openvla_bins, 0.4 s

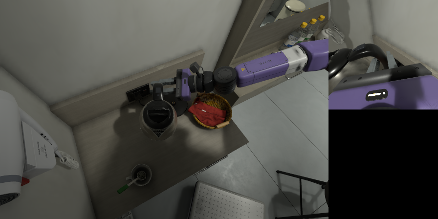R -41 -84 645, -94 5 33, 6 -94 33, 25. Camera 806, 2 -47 -88

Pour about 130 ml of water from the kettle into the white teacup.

82 145 106 148 105 93 0
